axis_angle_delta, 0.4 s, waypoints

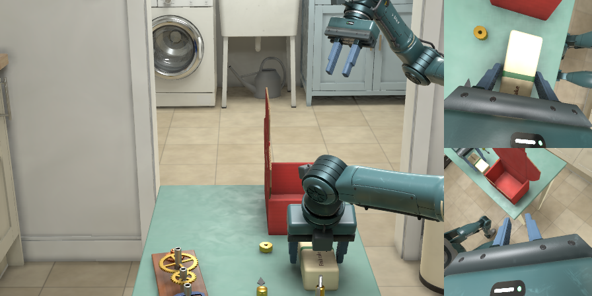R 432 -286 250, 37 50 -78, 81 -59 0, 31. L 527 169 28, -1 -45 -89, -100 1 0, 71. Base. Camera 673 1271 642, 2 -94 -35, -100 -1 -1

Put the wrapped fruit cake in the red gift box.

right position: 0.0 0.0 0.0
left position: 0.0 0.0 0.0; rotation: -0.57 -0.16 0.81 0.2; gripper: 6.6
base: 0.0 0.0 0.0
